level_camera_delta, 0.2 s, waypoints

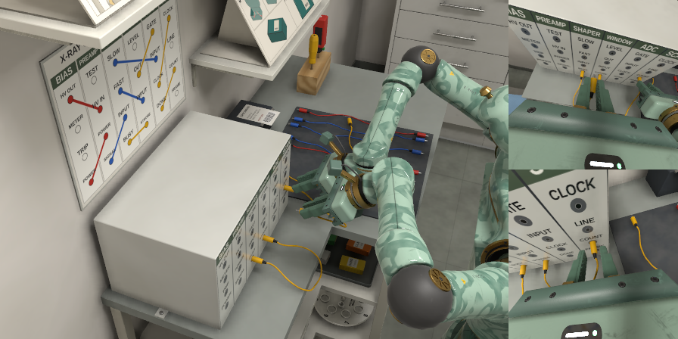R 116 935 1049, -72 63 30, 39 0 92, 26. L 115 832 850, -71 64 29, 38 1 93, 12. Base. Camera 1891, 0 65 76, 100 0 0

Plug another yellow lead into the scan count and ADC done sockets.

R558463524500500500500 L514564555500499500488 B500500501
